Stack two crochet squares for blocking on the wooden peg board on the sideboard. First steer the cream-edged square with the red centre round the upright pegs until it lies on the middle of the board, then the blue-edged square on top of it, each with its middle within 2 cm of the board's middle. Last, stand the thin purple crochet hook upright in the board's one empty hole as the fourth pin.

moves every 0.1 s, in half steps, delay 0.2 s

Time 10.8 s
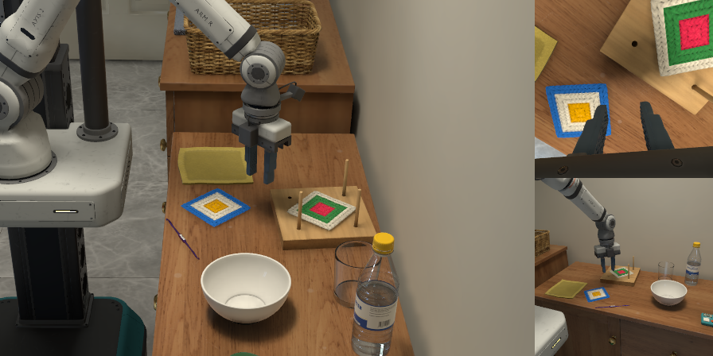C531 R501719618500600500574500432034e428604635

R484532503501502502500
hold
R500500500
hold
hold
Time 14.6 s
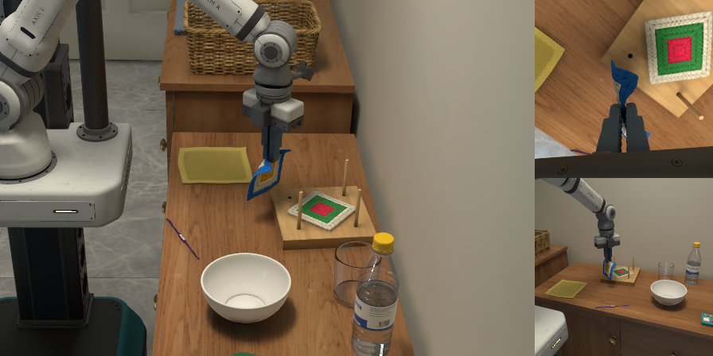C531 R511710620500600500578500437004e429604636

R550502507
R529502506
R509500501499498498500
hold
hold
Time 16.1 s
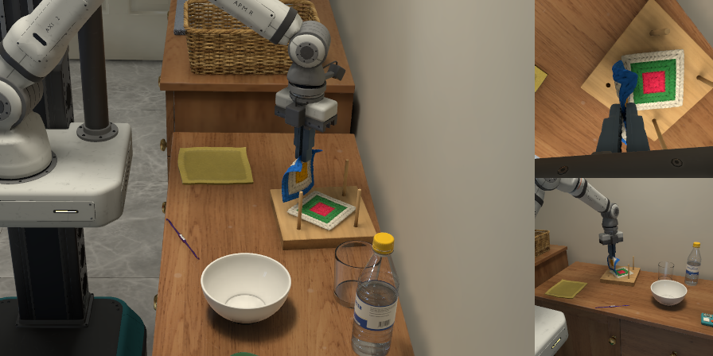C531 R524710622500600500580500440004e440612636

hold
hold
hold
hold
hold
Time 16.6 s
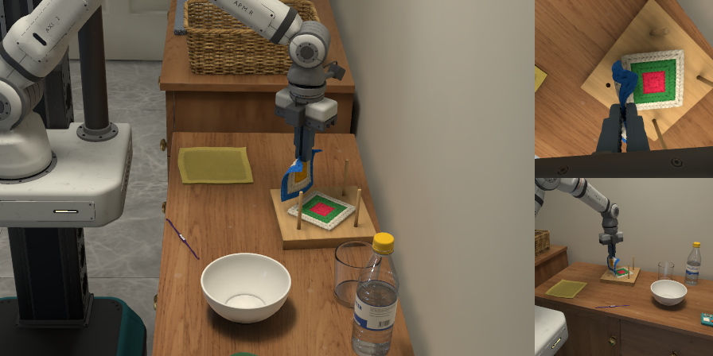C531 R524710622500600500580500440004e440612636

hold
hold
hold
hold
R500502500
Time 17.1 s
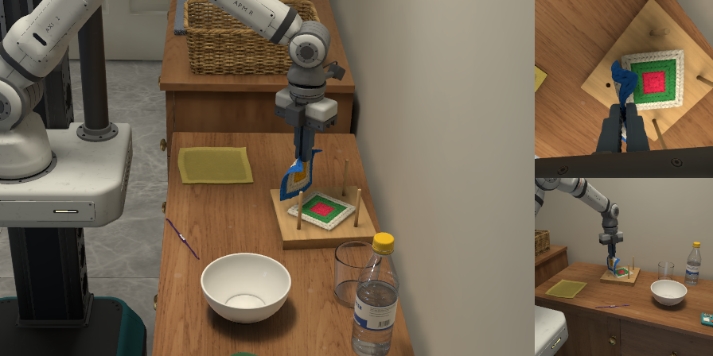C531 R524710622500600500580500440004e440612636

R500512500
R504524499
R513530490
R527530479
R534526475
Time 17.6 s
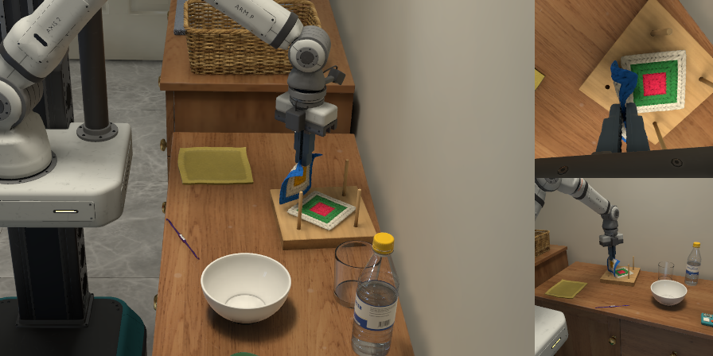C531 R524713622500600500580500440004e441613636

R534526475
R531526478
R529526478
R527526479
R525526480
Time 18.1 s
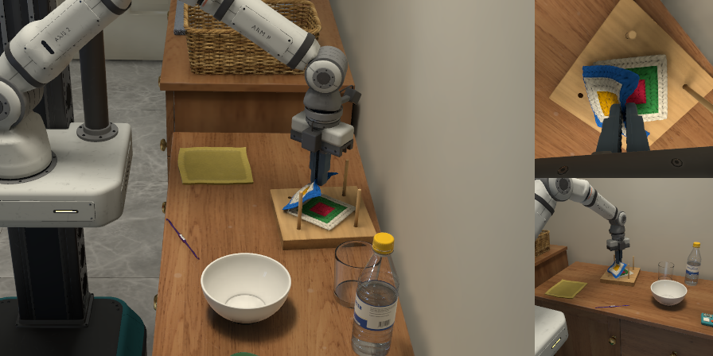C531 R532720617500600500580500440004e449620633

R522526483
R517524488
R510514493
R503504497
R500500500
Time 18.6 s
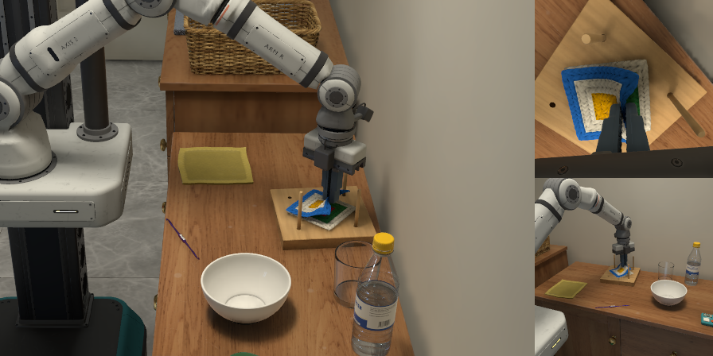C531 R538727612500600500580500440004e455627630

hold
hold
hold
R500500500500500500535
hold
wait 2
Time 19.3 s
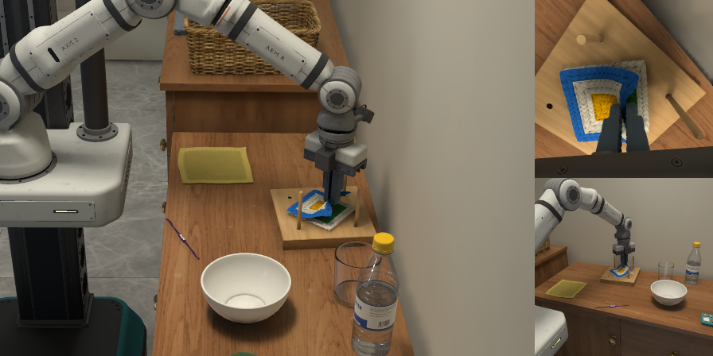C531 R538727612500600500580500440004e455628630

hold
hold
hold
hold
hold
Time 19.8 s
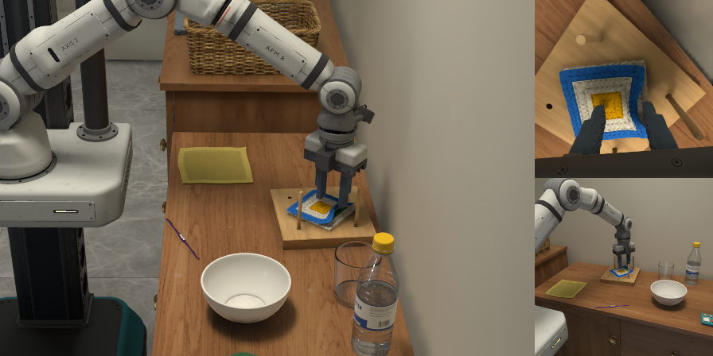C531 R538727612500600500580500440039e455628630

hold
R500494500502498499500
R501470502507490496500
R496442501512480492500
R482422497516472491500
R465420494518468490500
R441440487520466490500
R421462481522466491500
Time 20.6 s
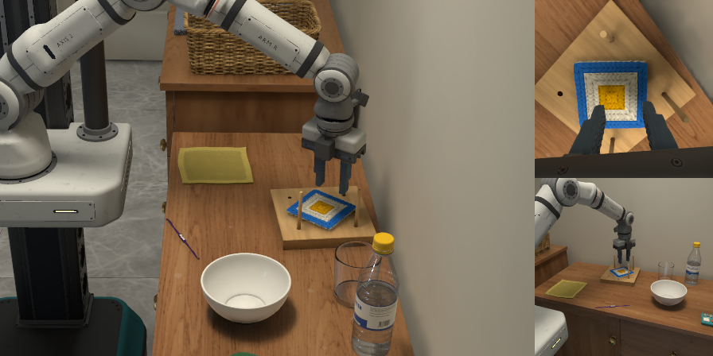C531 R537718612504600507587500450039e451623628

R411486475523466493500
R409500476524466495500
R407508477522466497500
R405508477522464497500
R402506476523464499500
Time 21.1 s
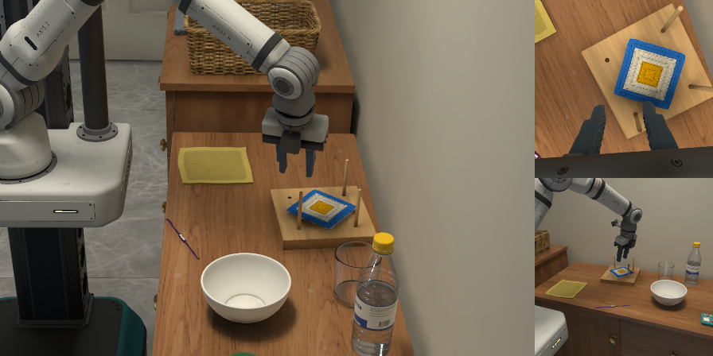C531 R518709607507596528598500478039e436612623

R402506476523466501500
R404508475523466501500
R402508476522464504500
R402512476523464506500
R406520475523466506500
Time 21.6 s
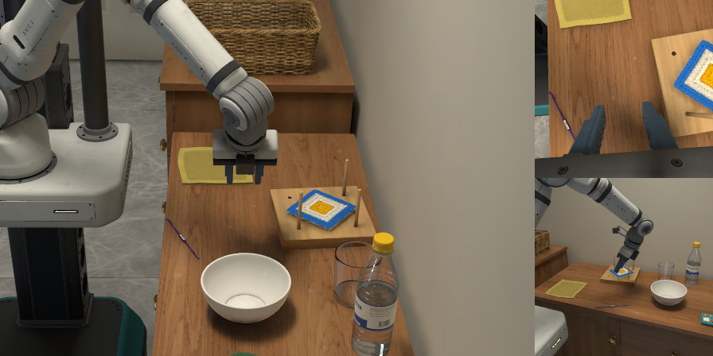C531 R496710602498589546600500505039e428609615

R415540476521466508500
R429556480519466509500
R455566489518468509500
R478562496516474510500
R494540500510484505500
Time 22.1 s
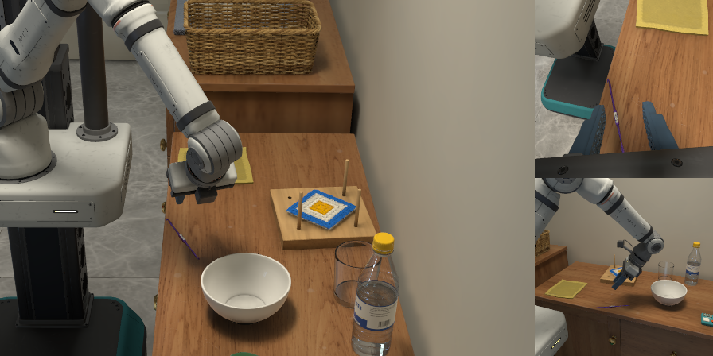C531 R471718595476577560593500537039e429614606

R498516501
hold
hold
R498522507
R492542515
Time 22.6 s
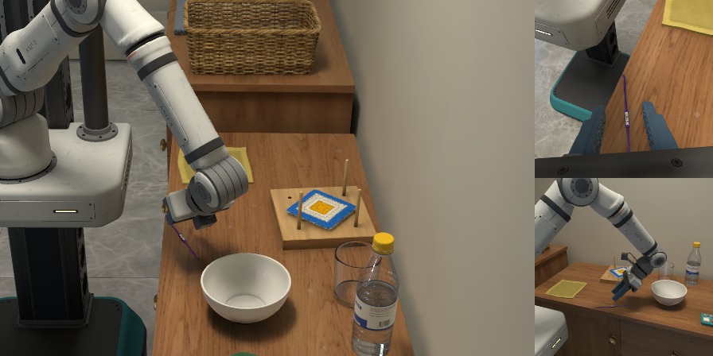C531 R468727595466571562587499549039e435621601

R491552519
R491546518
R492538515
R493530511
R497516505
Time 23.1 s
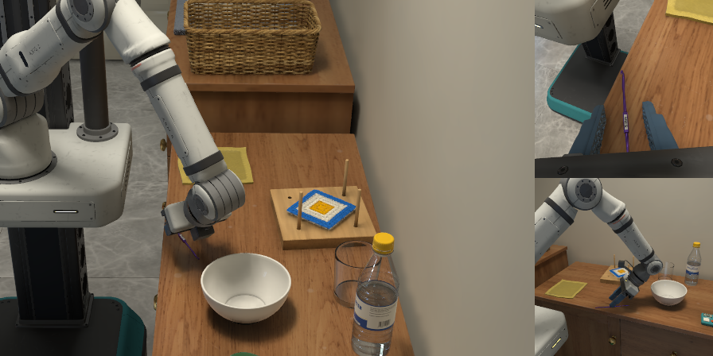C531 R466736598466571562587500549039e438624600

hold
hold
R499506503500500500460
hold
hold
hold
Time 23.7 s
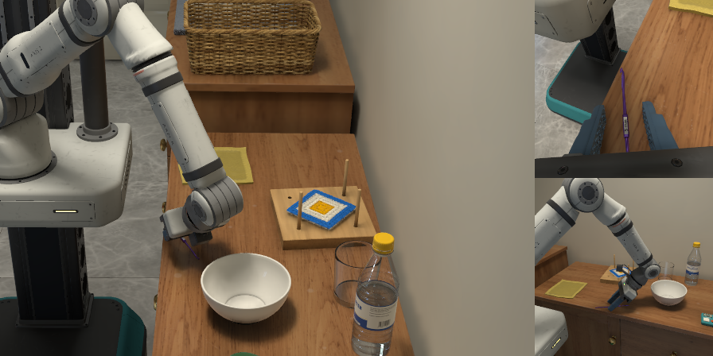C531 R466739599466571562587500548039e439625600

hold
hold
hold
hold
hold
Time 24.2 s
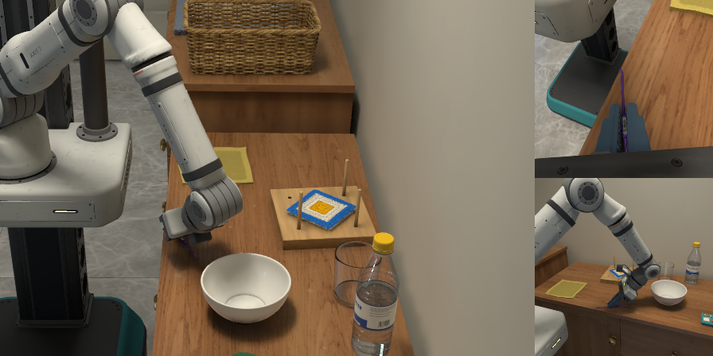C531 R465739599465571562587500549005e439625600

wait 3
R501492504498496492500
R503478503495490485500
R508468504493484477500
R512466505492478473500
R519470507491476471500
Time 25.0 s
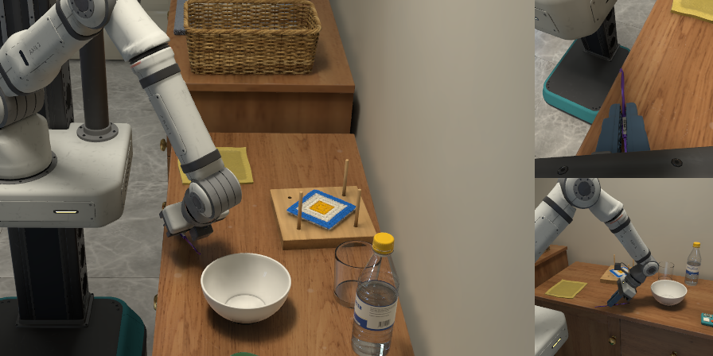C531 R466736600468574559585495553005e437622601

R524474511491476471500
R527476513492476469500
R529478514492476469500
R530480516490476469500
R530484516490476469500
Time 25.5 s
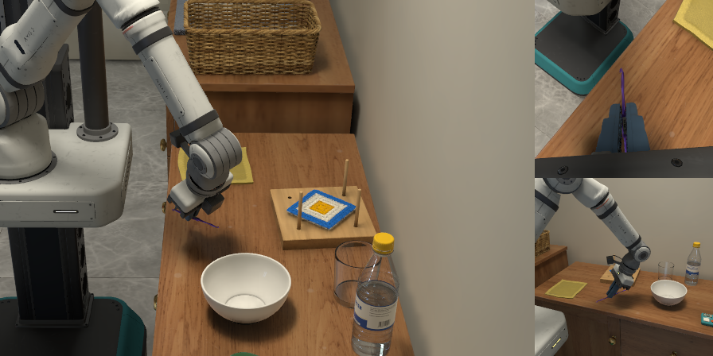C531 R472729602478585547569479570005e431613610

R533484517490476469500
R533484517492476469500
R533484519490476469500
R533484517490476469500
R535484518490476469500
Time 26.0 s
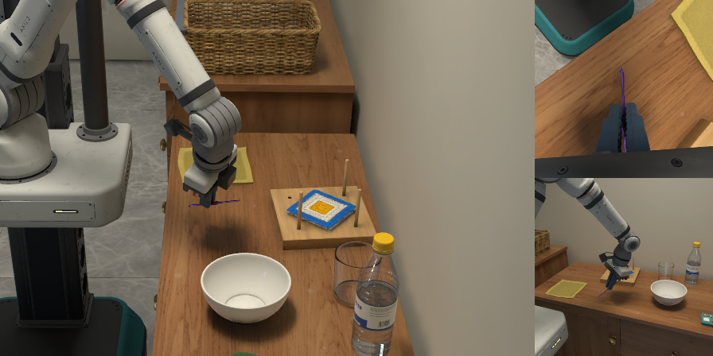C531 R480725606493593537545470584005e426607618

R535486518492476469500
R533486519492476469500
R533484519492476469500
R535482518490476468500
R535484518490476468500
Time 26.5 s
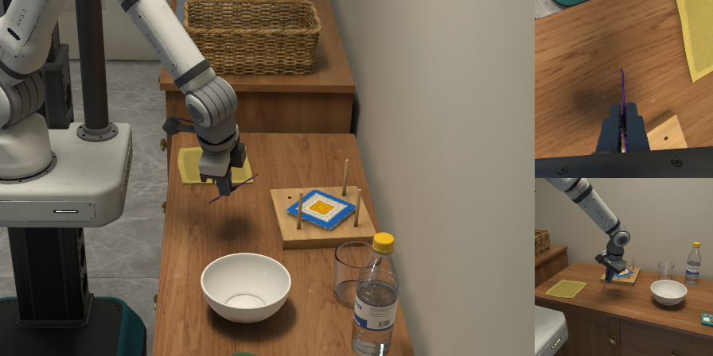C531 R488721611512595530517468593005e421602624

R534482521490476469500
R534484521492476469500
R536482520492476469500
R536484520490476469500
R534484521490476469500
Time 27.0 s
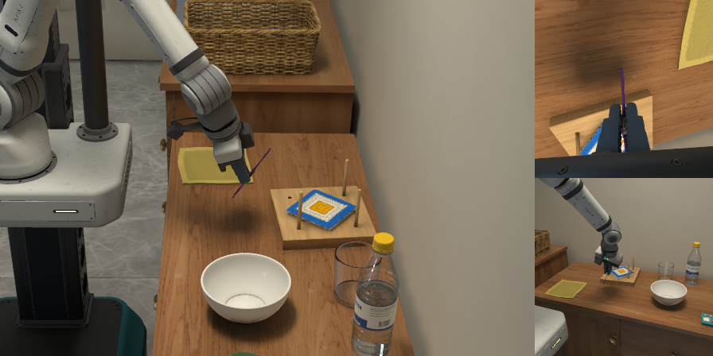C531 R497717616531591528488475596005e417600628

R534486523490476469500
R534486521492476469500
R536490522492476469500
R534498523490476469500
R529506520490476469500
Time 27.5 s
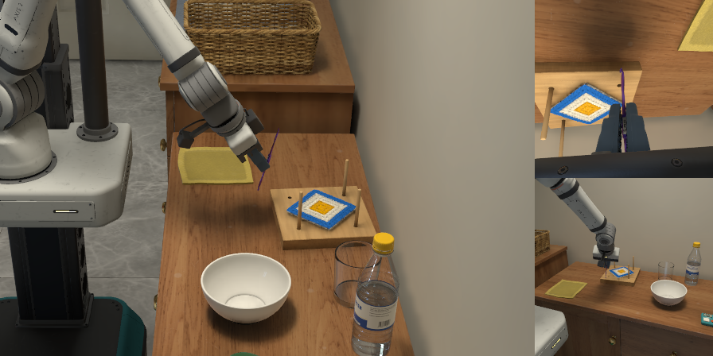C531 R506714622549582529463489592005e416599630

R519514515491478471500
R510520505492480475500
R504514501495488485500
R502506499
hold
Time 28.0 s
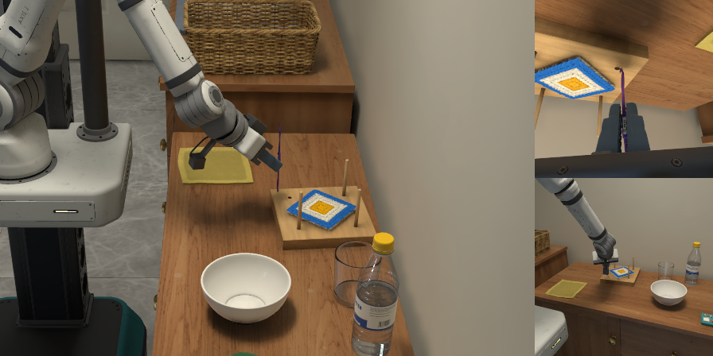C531 R512717625561571534446506584005e421601628

hold
R512504505
R526508509
R530510509
R523508507
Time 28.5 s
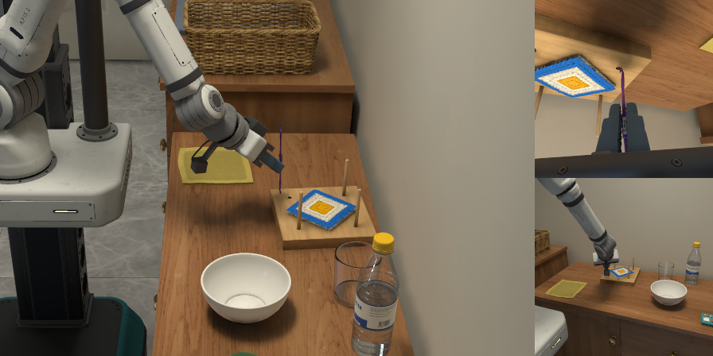C531 R513717626562571535445507584005e422602628

R511504503
hold
hold
hold
hold
R500504500
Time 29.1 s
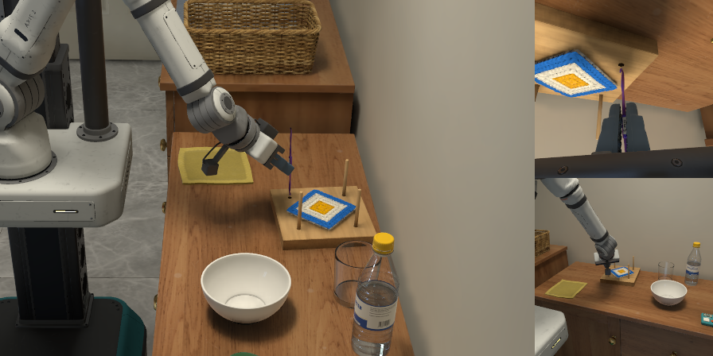C531 R517719627562571535445507584005e426604628

R500508500
R500512500
R500512500
R500514500
R500514500
R500514500
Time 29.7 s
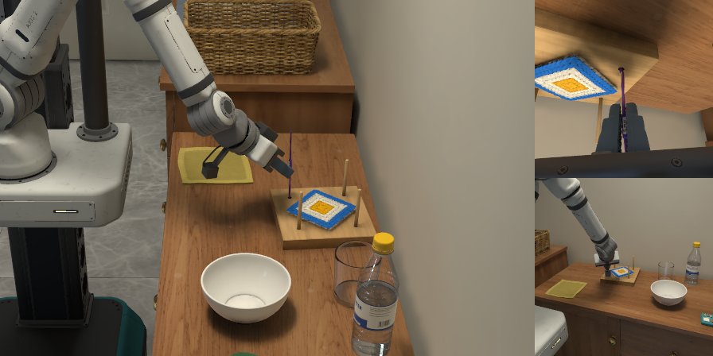C531 R517721627562571535445507584005e428605627

R500512500
hold
hold
R498500501
hold
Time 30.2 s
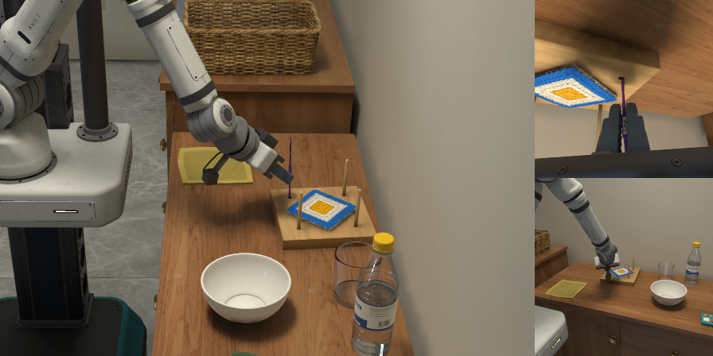C531 R517724627562571535445507584005e430607626

hold
R499500498500500500540
R500500500500500500540
R500500500500500500540
R500500500500500500539
hold
